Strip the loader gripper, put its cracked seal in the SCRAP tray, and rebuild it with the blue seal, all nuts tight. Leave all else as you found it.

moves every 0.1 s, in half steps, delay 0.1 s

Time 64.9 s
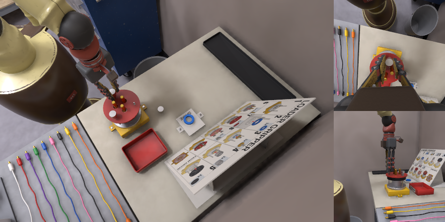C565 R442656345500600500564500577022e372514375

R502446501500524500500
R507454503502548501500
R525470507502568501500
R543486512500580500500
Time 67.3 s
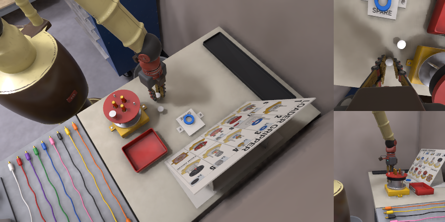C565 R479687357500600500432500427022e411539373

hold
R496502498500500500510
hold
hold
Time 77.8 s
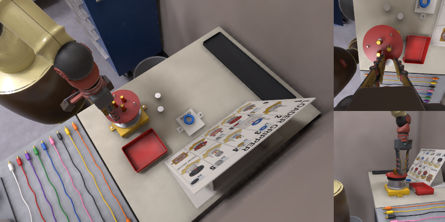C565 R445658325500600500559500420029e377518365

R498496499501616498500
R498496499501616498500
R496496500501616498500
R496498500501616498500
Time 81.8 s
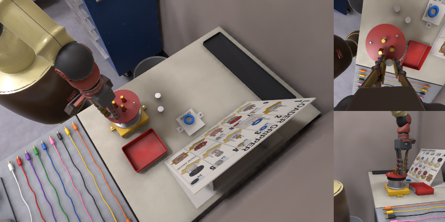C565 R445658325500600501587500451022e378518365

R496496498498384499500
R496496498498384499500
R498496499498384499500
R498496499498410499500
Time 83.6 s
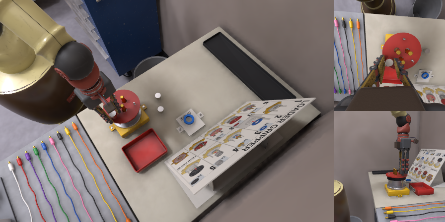C565 R445657325500600500574500567029e377518365

R497498501500602500500
R497496501501614498500
R496496500501616498500
R496496498501616498500
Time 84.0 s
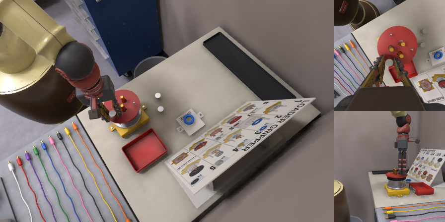C565 R445658325500600500599500511029e377518365

R498498499500616500500
R498498499500616500500
R497498501501616498500
R497496501501616498500
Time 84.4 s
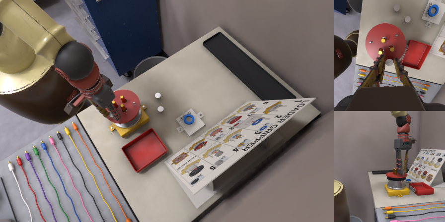C565 R445658325500600500575500433029e377518365

R497496501501616498500
R498498499501616498500
R498498499503616499500
R496496498503616499500
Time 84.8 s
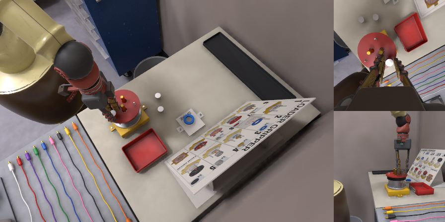C565 R445657325500600500500500400029e377518366

R496496498500614500500
R497498501500614500500
R497498501501616498500
R498496499501616498500
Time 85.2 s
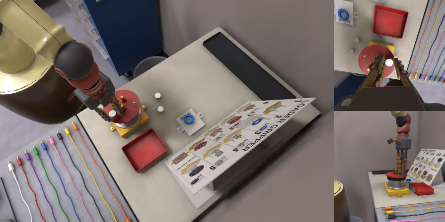C565 R444657325500600500426500432029e377518366

R498496499501616498500
R498496499501616498500
R496498500501616498500
R496498500501616498500
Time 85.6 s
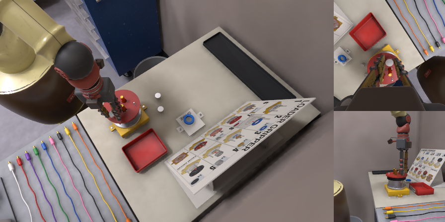C565 R445657325500600500400500510029e377518366

R497498501502590501471
R498496499502546501500
hold
hold
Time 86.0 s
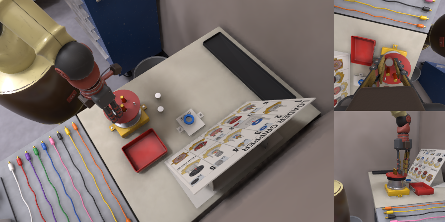C565 R444658325499600500424499565029e378518365

hold
hold
hold
hold
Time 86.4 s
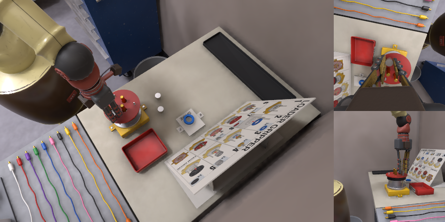C565 R444658325499600500425499566023e377518365

hold
hold
R498496499498476499500
R498496499498432499500
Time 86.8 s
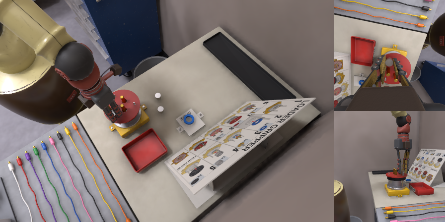C565 R444658325499600500425499566022e378518365

R498496499498398499500
R498496499498386499500
R498496499498384499500
R498496499500384500500
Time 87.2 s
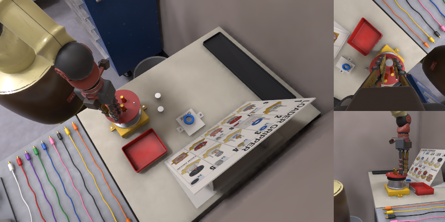C565 R444658325500600500400500509022e377518365

R498496499500384500500
R497496501500384500500
R497496501498384499500
R497496501497384501500
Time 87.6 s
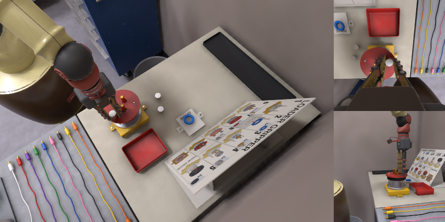C565 R445657325500600500427500432022e377518365

R497496501497384501500
R497496501499384502500
R497496501497384501500
R496496500497384501500
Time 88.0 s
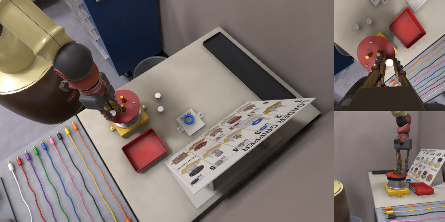C565 R445657325500600501501501400022e377518365

R496496500497384501500
R496496500497384501500
R496496500497384501500
R496496500497384501500
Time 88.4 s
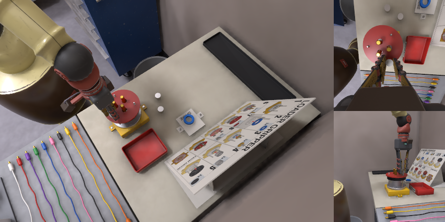C565 R445657325500600501575501434022e377518365

R496496498498384499500
R496496498498384499500
R496496498498384499500
R496496498498384499500
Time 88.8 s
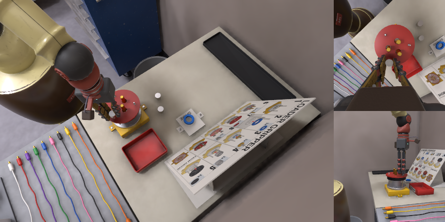C565 R445657325500600501599500511022e377518365

R496496498498408499500
R496496498498454499500
hold
hold
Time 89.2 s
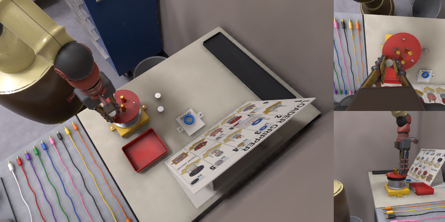C565 R445657325500600501574500567022e377518365

R496496498500500500510
R496496498500500500507
hold
hold
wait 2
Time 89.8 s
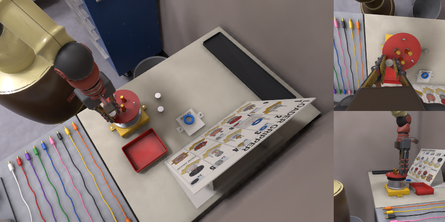C565 R444657325500600501574500567024e377518365

R498498499498508499500
R500498500500546500500
R497498501500588500500
R497496501500610500500
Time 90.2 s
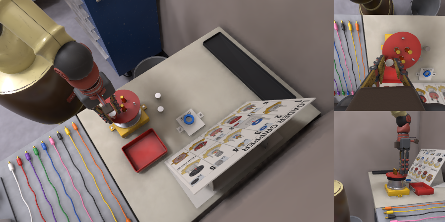C565 R444657325500600500582500557029e377518365

R497496501501616498500
R498496499501616498500
R496498498501616498500
R498498499500616500500
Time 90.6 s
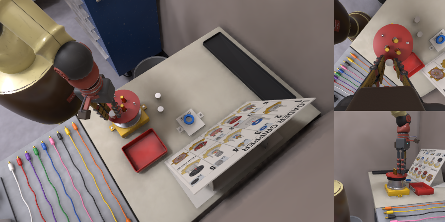C565 R445657325500600500598500479029e377518365

R497498501500616500500
R498496499501616498500
R498496499501616498500
R496496498503616499500
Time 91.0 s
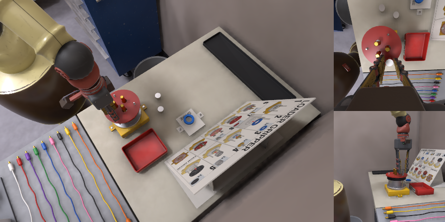C565 R445657325500600500550500414029e377518366

R497498501503614499500
R498498499500616500500
R497498501500616500500
R497496501501616498500
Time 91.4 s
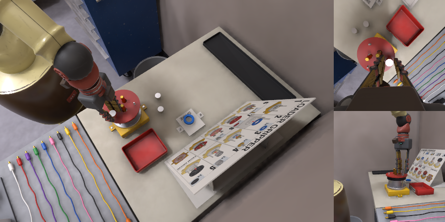C565 R445657325500600500470500405029e377518365

R496496500501616498500
R496496498501616498500
R498498499500614500500
R498498499502614501500
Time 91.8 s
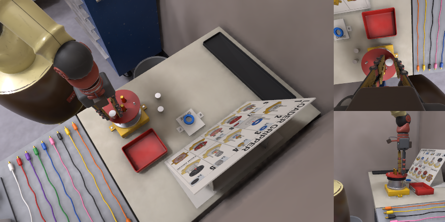C565 R444657325500600500409500459029e377518366

R498498499501616498500
R498496499501616498500
R497496501501608498471
R497496501501570498500
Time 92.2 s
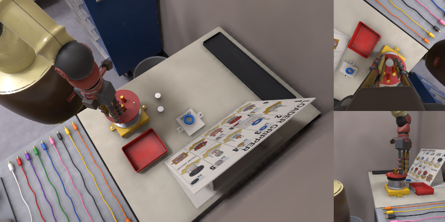C565 R445657325500600500408500540029e377518365

R496498500500528500500
hold
hold
hold
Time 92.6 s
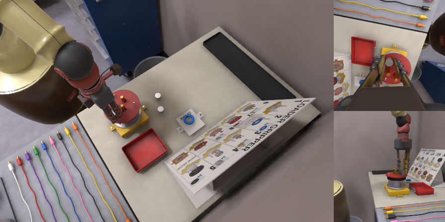C565 R444657325500600500425500566027e377518365

hold
hold
hold
hold
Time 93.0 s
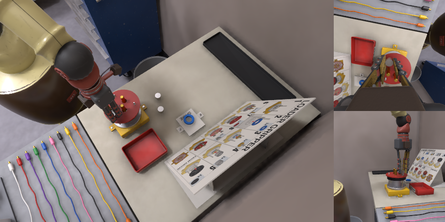C565 R444657325500600500425500566023e377518365

R498496499500492500500
R498496499500454500500
R498496499500410500500
R498496499500388500500
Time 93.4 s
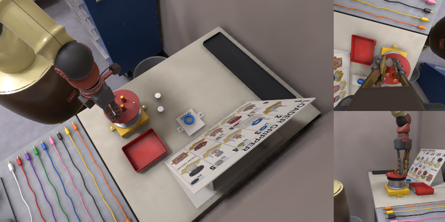C565 R444657325500600500417500556022e377518365

R498494499500386500500
R497494501500384500500
R497494501498384499500
R497494501498384499500
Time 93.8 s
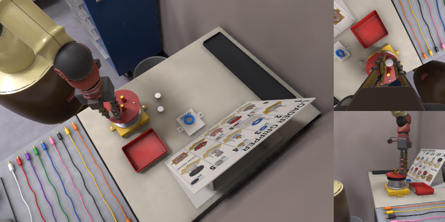C565 R444657325500600500403500478022e377518365

R497494501499384502500
R497494501499384502500
R497492501499384502500
R497492501497384501500
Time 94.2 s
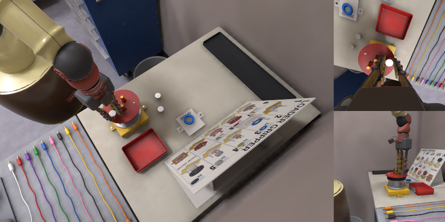C565 R445657325500600500451501413022e377518365

R496492500497384501500
R496492500497384501500
R496492500497384501500
R496492500497384501500
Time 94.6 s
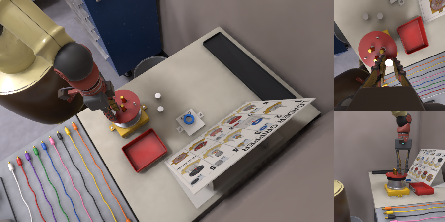C565 R445657325500600501532501405022e377518365

R496490500497384501500
R496490500498384499500
R496490498498384499500
R496490498498384499500
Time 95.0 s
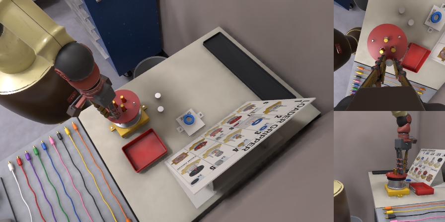C565 R445657325500600501592501460022e377518365

R496490498498384499500
R496490498498384499500
R496490498498392499500
R498496499498430499500
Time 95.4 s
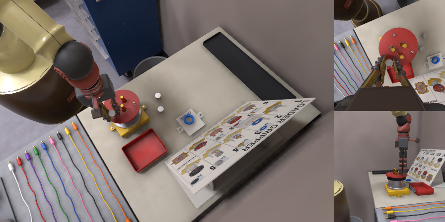C565 R445656325500600500591500541022e377518366

R498498499500472500500
hold
hold
R498470499
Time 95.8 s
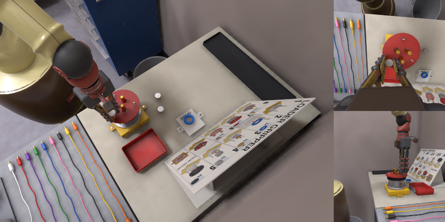C565 R445656325500600500574500568022e377518366

R503444503
R515436511500498500500
R531450520
R556472531500498500500
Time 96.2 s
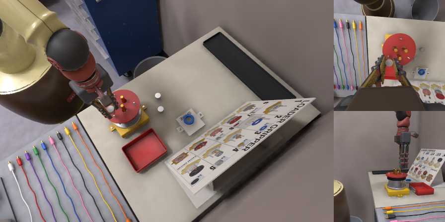C565 R446648326500600500574500568022e373515368

R576492542500498500500
R587510551500496500500
R591520552
R592524553501496498500
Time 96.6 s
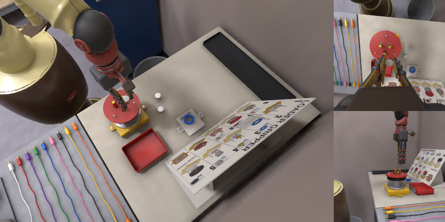C565 R461646334499600500572501569022e382518369

R592526553
R591528552502496496500
R587532551
R579544545502498496500
